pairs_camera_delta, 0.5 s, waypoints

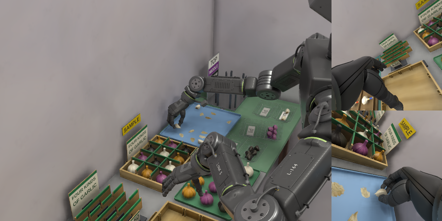R 44 61 1812, -4 83 56, -93 18 -33, 11, tips 13 25 105, 21 50 106, 5 47 105, -8 34 53, -18 33 48. L 52 233 1230, 3 86 52, 98 9 -20, 81, tips 13 10 103, 18 -89 104, 3 -90 105, -11 -90 102, -24 -88 86. Base. Camera 1033, -3 -86 -52

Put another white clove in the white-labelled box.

R: position x=+134 y=-24 z=+22 rotation rx=-0.8 ry=+10.9 rz=+6.1 grip=-11 thumb thumb_x=+1 thumb_y=+6 thumb_z=-1 index index_x=-1 index_y=-4 index_z=-1 middle middle_x=+0 middle_y=-2 middle_z=-1 ring ring_x=+0 ring_y=+0 ring_z=-2 little little_x=+1 little_y=+0 little_z=-1 | L: position x=+1 y=+0 z=+0 rotation rx=+0.0 ry=-0.1 rz=+0.1 | base forward=+0 left=+0 turn_left=+0.0
